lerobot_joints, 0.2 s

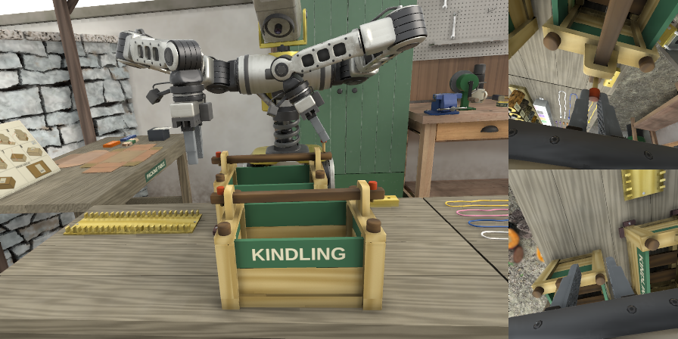R joints 113 38 -113 89 -72 82 -44, 490 -200 256, 0 0 -100, -100 1 0, 37. L joints 107 15 -102 120 -73 104 -168, 289 100 244, 0 48 -88, -100 0 0, 14. Torso joints 457. Base. Camera 1173 2 433, -95 -10 -30, -9 99 -7
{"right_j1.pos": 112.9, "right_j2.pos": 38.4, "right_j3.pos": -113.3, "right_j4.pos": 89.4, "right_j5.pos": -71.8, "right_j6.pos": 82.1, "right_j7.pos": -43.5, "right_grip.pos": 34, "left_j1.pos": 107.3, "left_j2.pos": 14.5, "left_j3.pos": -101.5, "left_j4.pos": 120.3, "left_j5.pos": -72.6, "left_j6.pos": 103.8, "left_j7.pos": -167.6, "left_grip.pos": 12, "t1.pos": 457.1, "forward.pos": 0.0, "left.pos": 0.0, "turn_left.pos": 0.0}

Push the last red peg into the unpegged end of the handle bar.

{"right_j1.pos": 112.9, "right_j2.pos": 38.4, "right_j3.pos": -113.3, "right_j4.pos": 89.4, "right_j5.pos": -71.8, "right_j6.pos": 82.1, "right_j7.pos": -43.5, "right_grip.pos": 34, "left_j1.pos": 106.8, "left_j2.pos": 14.4, "left_j3.pos": -102.0, "left_j4.pos": 120.4, "left_j5.pos": -73.4, "left_j6.pos": 103.4, "left_j7.pos": -167.3, "left_grip.pos": 0, "t1.pos": 457.1, "forward.pos": -0.2, "left.pos": 0.0, "turn_left.pos": 0.0}
